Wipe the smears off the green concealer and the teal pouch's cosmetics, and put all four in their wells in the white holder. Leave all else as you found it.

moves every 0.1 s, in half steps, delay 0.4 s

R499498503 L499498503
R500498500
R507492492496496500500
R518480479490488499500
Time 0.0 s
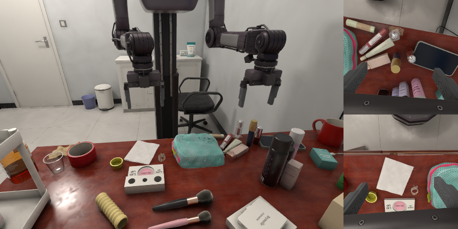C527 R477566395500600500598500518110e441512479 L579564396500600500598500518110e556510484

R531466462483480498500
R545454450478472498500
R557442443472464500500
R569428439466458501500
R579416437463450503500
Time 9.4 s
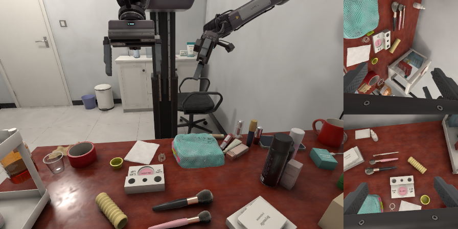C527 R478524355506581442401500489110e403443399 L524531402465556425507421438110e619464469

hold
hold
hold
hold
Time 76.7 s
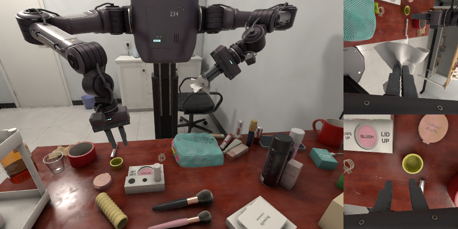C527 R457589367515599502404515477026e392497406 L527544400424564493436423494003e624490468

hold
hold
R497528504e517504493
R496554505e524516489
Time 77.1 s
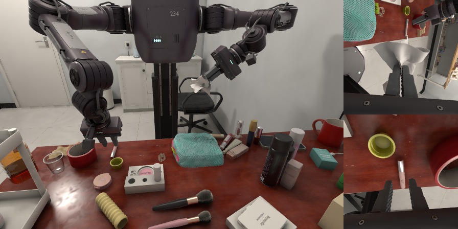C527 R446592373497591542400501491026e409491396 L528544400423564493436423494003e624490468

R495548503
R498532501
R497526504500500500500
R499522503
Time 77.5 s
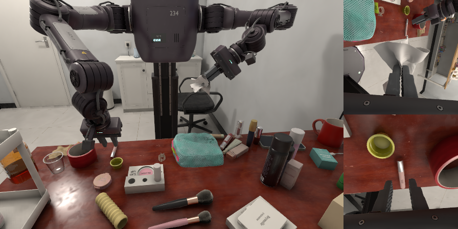C527 R446595374496591542400500491026e411492395 L527544400424564493436423494003e624489468

R499512503
hold
hold
R499498503500500500473
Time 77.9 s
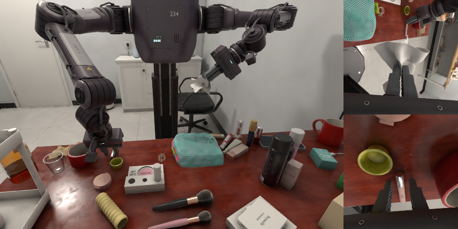C527 R445604374496591542400500491026e414496394 L527544400423564493436423494003e624490468

hold
hold
hold
hold
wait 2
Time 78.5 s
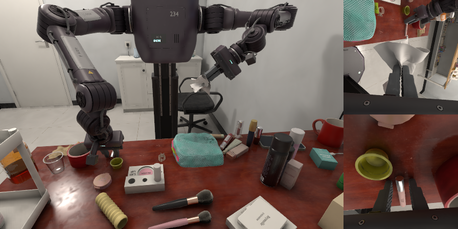C527 R446605374496591542400500491026e414497394 L527544400423564493436423494003e624490468

hold
R500458500 L499498503
R502418499497500499500 L499498503499500498500
R511412499491500491500
R523428496483502482500
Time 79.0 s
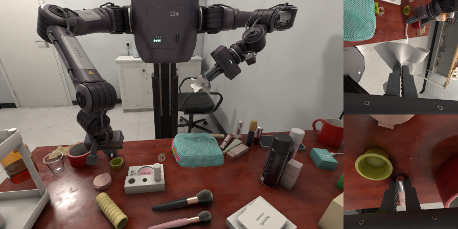C527 R446605374496591542400500491011e414497394 L527544400423564493436423494003e624490468

R542448488468502472500
R558464481456502463500
R570470477449504458500
R576470476443504456500e421512560
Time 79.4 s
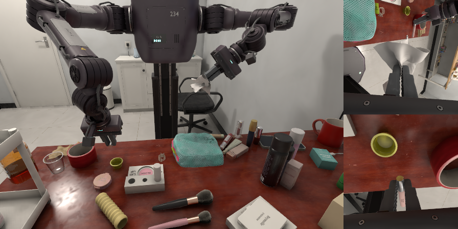C527 R448590373500593537400504491011e408489396 L528544400424564493436424494003e624490469

R576470476441502460500e438516553
R574468477438500468500e460522539 L499498503
R573468475434500480500e481522520
R573468475432502490500
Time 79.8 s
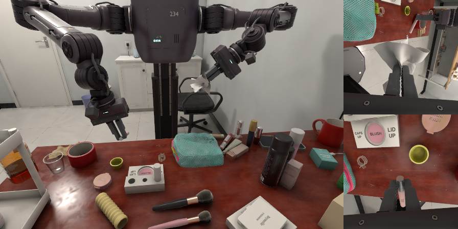C527 R461582368527596503405527487011e390487408 L527544400424564493436424494003e624490468

R570464474432502501500
R567464476431504511500
R560470480437506515500e564522446
R551476485444508515500e586502436
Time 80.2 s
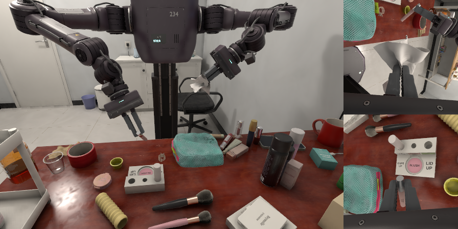C527 R478574362545580459411535471011e380491416 L527544400424565493436424494003e624490468

R527496483457506513500e589486438 Le501496497
R494528478474504507500e561500461
R479534479488502502500e528514484
R486518492e507514496
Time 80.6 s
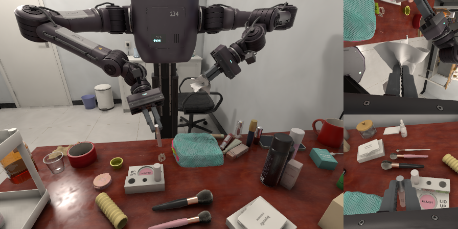C527 R492567357537554425408512463011e389496408 L527544400424565493436424494003e624490468

R496502500e501506497
Re500502500
hold
hold
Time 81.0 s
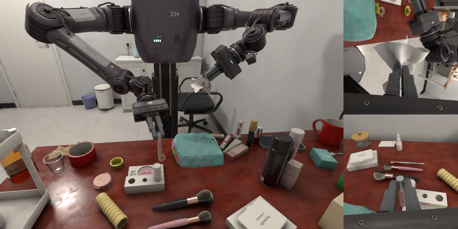C527 R492571353532543416406500465011e402496399 L528544400424564493436424494003e624489468

hold
hold
R473508488e474516515
R449518471e448530534
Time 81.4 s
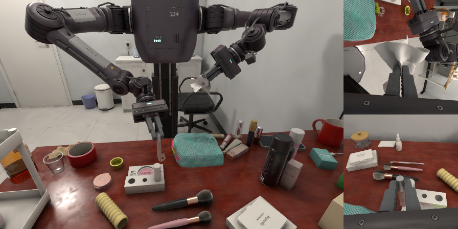C527 R492572353532543415406500465011e402496399 L527544400424564493436424494003e624489468

R447522463498498501500e451536535
R460518461e464532529
R481514458500500500500e481530520
R498514460e498528508
R502514476e504520503
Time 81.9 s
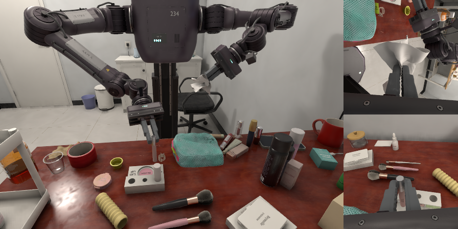C527 R486574349532543415406500465011e397499403 L528544400424564493436424494003e624489468

R502514492e506512499
R500514500e510508494
R497516504
R499508503
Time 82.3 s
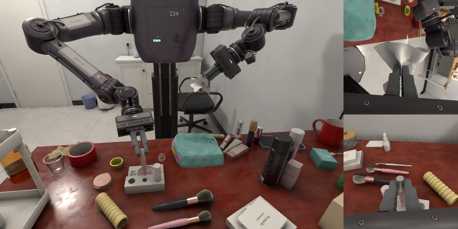C527 R481578340532543415407500464011e392506408 L527544400424565493436424494003e624489468

hold
hold
hold
R499508503
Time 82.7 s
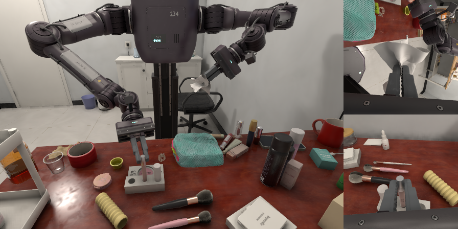C527 R481581339532543415407500464011e393508407 L527544400424565493436424494003e624489468

R498516501
R498520501
R499518503500500500510
R499512503
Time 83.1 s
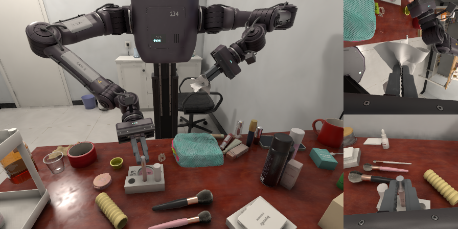C527 R482582339532543415407499464011e394508407 L527544400424565493436424494003e624489468

hold
hold
hold
hold
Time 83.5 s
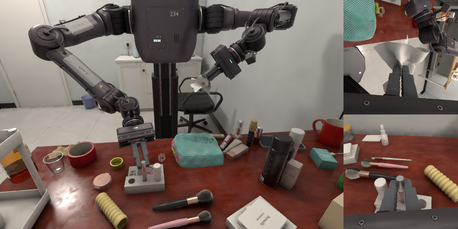C527 R482586339532543415407499464011e395510406 L527544400424565493436424494003e624489468

hold
hold
R490482524 L543498508
R481462547e459498530 L589498512
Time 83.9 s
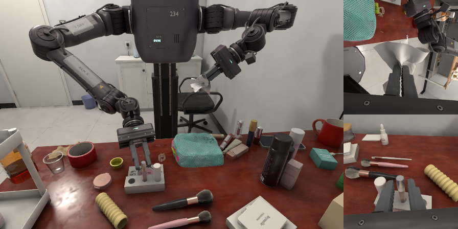C527 R482587339532543415407499464021e395511406 L527544400424565493436424494003e624489468

R479444557 L605498515
R482438558503500496506 L605500515
R502454552513502481500 L605500512500498500500
R521478546524506468500 L603500511
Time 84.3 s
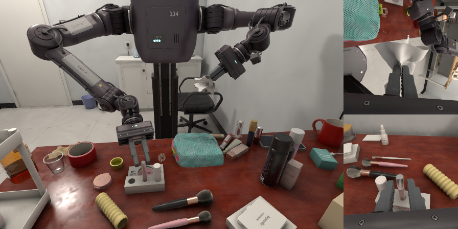C527 R480584342532543416407499464021e394510407 L534544401424565493436424494003e624490472

R539500545534510458500 L604500513
R550512543541512450500 L596500512
R556516542544514448500 L559498508
R554516543546516451500 L518498504
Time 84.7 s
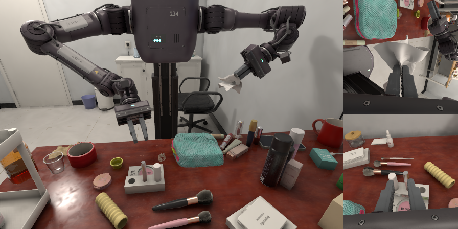C527 R479573354535545418407511466025e384507415 L558544403424564492436423494003e624492484

R552516544547516453500e514518492
R552514544548516455500e517518490
R555514545552518457500e521520488
R556516547555520462500
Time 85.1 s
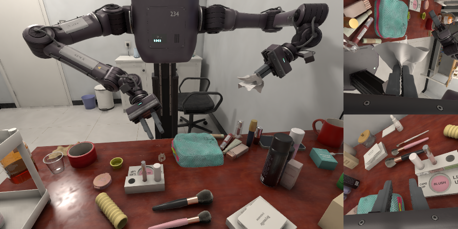C527 R491576363546554429416553485027e383510417 L574544405424564492436423494003e624492487

R556518547554522470500
R555518549557524475500
R556518551558528481500
R556518551559530487500
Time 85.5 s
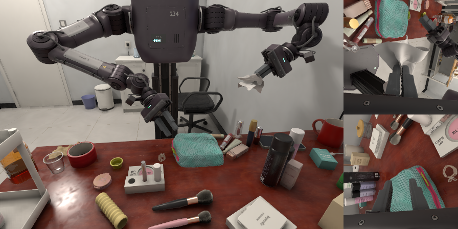C527 R503579373557560444439577521027e387515415 L574544405424564492436423494003e624492487

R560520554559530495500e581534468
R561522555560532501500e595532470
R558520555558536506500e605532475
R557520557559538511500
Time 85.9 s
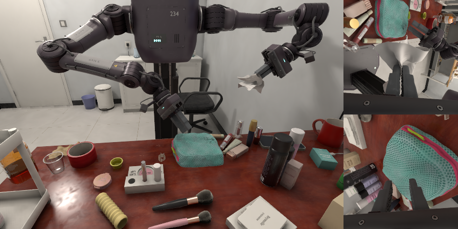C527 R517584383560570461461567563027e396522411 L574544405424564492436423494003e624492487

R557522557558538513500
R554518555553536516500
R531510535532522512500
hold
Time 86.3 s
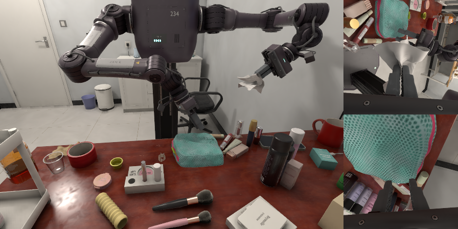C527 R531589395552584482482531593027e416530405 L574544405424564492436423494003e624492487

hold
hold
R498498501
hold
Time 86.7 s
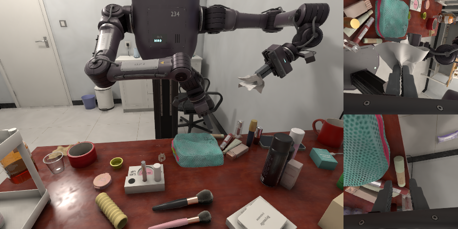C527 R541592404542591500501500600027e437534404 L575544405424564492436423494003e624492487

L499500503
R500500500 L499500503
hold
hold
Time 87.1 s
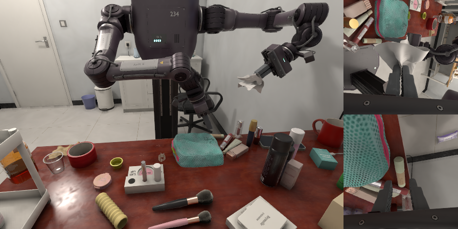C527 R540592404542591500501500600027e437534404 L574544405424564492436423494003e624492487

hold
R496526500
R496550500
R497548502
R497532502
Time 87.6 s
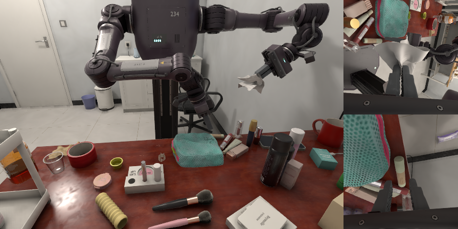C527 R541592403542591500501500600027e437534404 L575544405424564492436423494003e624492487

R498524501
R498522501
R499512503
R497504502
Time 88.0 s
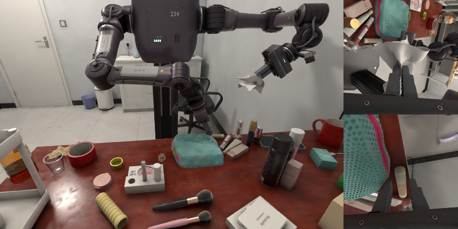C527 R541600403542591500501500600027e436537406 L575544405424564492436423494003e624492487

hold
R498498501499500498472
hold
R498498501500500500500
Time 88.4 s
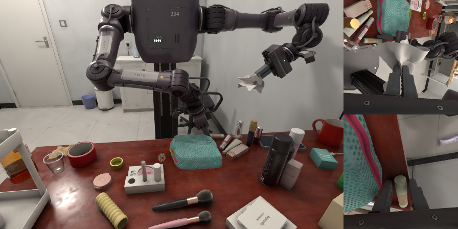C527 R541605403542591500501500600027e436539407 L575544405424564492436423494003e624492487

hold
hold
hold
hold
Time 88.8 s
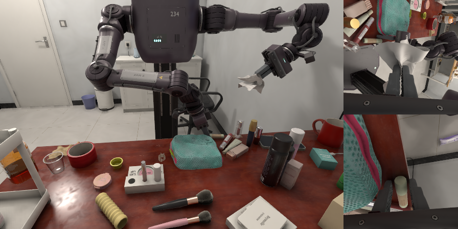C527 R540605403542591499501500600027e435539407 L575544405424564492436423494003e624492487

hold
hold
hold
hold
hold
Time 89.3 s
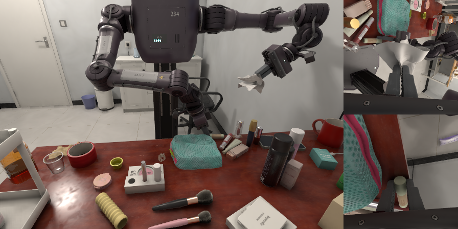C527 R540605403542591499501500600018e436539407 L575544405424564492436423494003e624492487

hold
hold
R497498502
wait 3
R499458503
R498418501499498498500
R493412499500490496500e498466476
R488422495500480491500
R477434488497466483500
R469446485493452474500 L489498501501500497500
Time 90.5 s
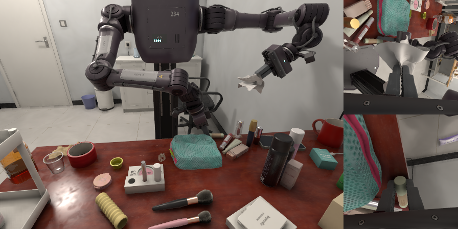C527 R540602403543590499501500600018e436538407 L575544405424564492436423494003e624492487

R462450482489444467500 L456490499501500490500
R460452479487442464500 L422480496501502481500
R460454479484444459500 L407476493502500476500
R460454479482448455500 L406476491503500477500
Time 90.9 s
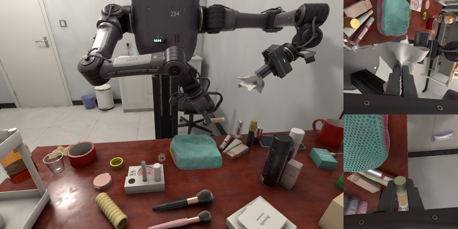C527 R539586402547588504489501599018e430532403 L575544405424564492436423494003e624492487

R459454480479452454500 L409476494502500478500
R460454479475454452500 L409476494502500478500e496470420
R460454479473456448500 L408476495502500478500
R458452478472460447500 L409476494502500476500
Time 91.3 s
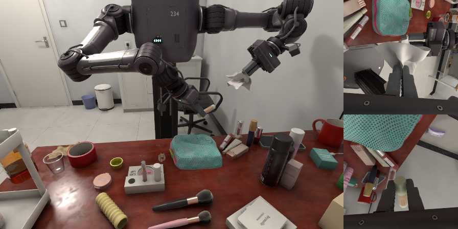C527 R529574397565573521448522583018e414528405 L560541404432573493427432493003e624491483

R456452479471466445500 L408478495503500477500
R456452479470470443500 L408476495502500478500
R458450478468474442500 L408474495502500478500e430436383
R458450478467478441500 L408474495503500477500e411428390
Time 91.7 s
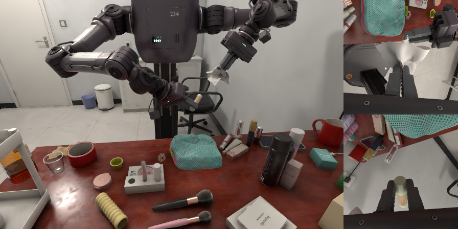C527 R522565393576555534437552558018e403526408 L543536402444583495418444492003e623485465

R456450479468484438500 L408476495503500477500e395418407
R459454480469488441500 L415478495503500480500e392416434
R474470490479494463500 L447486500500500488500e429446467
hold
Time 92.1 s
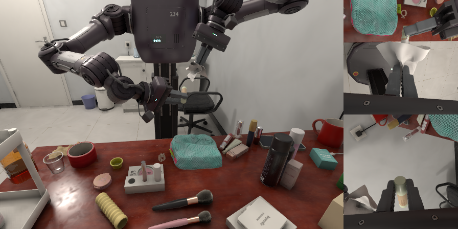C527 R511553386585526545460589523018e397522410 L520531401462592496408462492003e611472439

hold
hold
hold
hold
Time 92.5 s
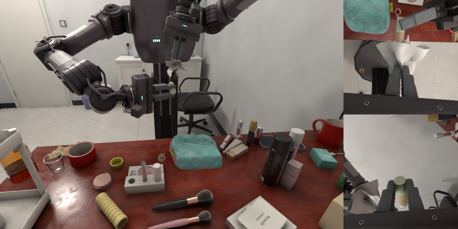C527 R502544382586503550497600500018e395520410 L502526399476597498403476491003e591456425

L497498502
hold
L499498503
hold
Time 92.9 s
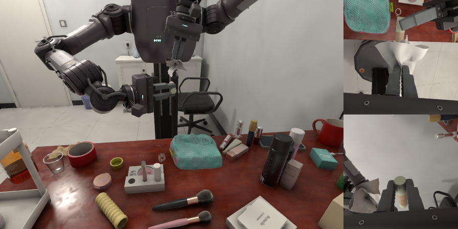C527 R503544382586503550497600500018e395520410 L503526399475597498404475491003e591456425

hold
hold
R504498503500498500500 L500530500499500498500
L500560500
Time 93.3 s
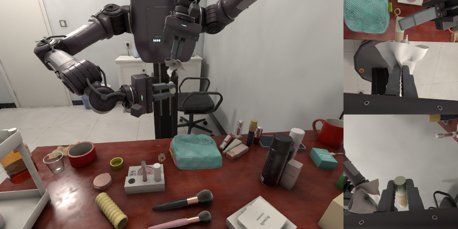C527 R503544382587503550497600500018e395520411 L503526399475597498404475491003e591456425

R503498501 L498560501
L498546501
L497534502
L495524496
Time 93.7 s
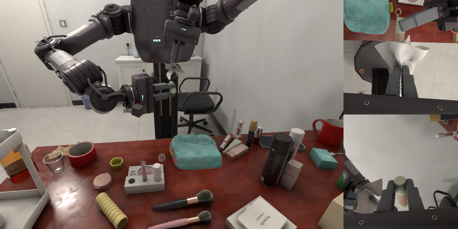C527 R503544382586503551497600500018e396520410 L502531399476597498403476491003e590457424

L501510461
L508502436
L506492485e497494502
L500484548e507488512
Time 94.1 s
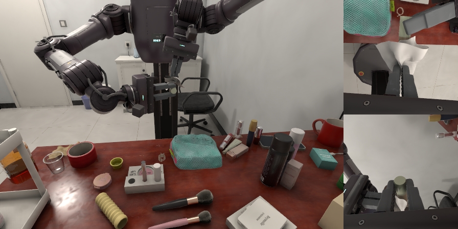C527 R503544382586503551497600500018e396520410 L502541399476597498403476491003e589462420

L492492551
R501498506 L485504518
L477508483
L474506462
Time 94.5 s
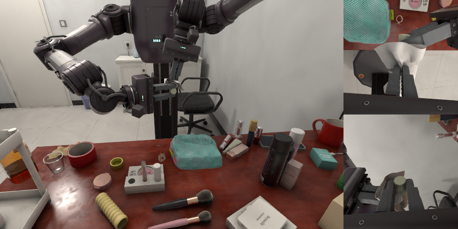C527 R503544381586503551497600500018e396520410 L502541393476597498403476491003e588462419

L484512456
L495518466
L489510518
L482500565
